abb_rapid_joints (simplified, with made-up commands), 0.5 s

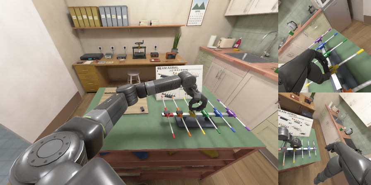R joints 131 28 -72 81 -92 109 -127, 445 -132 519, 0 0 -100, 100 0 0, 96, tips 15 -12 123, 21 106 124, 4 106 125, -13 107 122, -28 104 102. L joints 78 22 -67 74 76 -66 -6, 588 33 126, 0 1 -100, -60 80 1, 30, tips 15 -24 124, 24 -69 126, 6 -69 125, -10 -42 57, -22 -42 51. Torso joints 310. Base. Head 38 36. Camera 76 53 555, 62 50 -61, 62 -79 -2
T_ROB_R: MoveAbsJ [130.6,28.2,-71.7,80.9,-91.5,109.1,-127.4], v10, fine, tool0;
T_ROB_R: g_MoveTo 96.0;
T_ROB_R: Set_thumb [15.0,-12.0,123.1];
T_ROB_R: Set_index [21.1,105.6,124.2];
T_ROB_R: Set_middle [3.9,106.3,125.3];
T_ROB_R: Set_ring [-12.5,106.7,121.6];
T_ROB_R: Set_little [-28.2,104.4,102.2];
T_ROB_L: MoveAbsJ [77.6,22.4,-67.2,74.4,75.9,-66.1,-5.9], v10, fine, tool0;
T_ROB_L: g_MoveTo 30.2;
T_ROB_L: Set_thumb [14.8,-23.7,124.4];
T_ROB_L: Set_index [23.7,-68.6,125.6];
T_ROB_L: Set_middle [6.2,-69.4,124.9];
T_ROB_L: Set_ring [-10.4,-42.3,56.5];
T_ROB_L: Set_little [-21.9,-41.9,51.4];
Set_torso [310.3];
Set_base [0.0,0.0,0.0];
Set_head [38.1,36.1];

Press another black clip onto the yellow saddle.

T_ROB_L: MoveAbsJ [77.2,22.4,-67.2,74.5,75.6,-65.6,-5.9], v10, fine, tool0;
T_ROB_L: g_MoveTo 15.7;
T_ROB_L: Set_thumb [16.2,-40.8,120.5];
T_ROB_L: Set_index [22.5,-59.8,123.3];
T_ROB_L: Set_middle [5.6,-61.8,122.1];
T_ROB_L: Set_ring [-10.6,-42.5,56.4];
T_ROB_L: Set_little [-21.3,-41.0,52.1];
Set_base [0.1,-0.1,0.0];
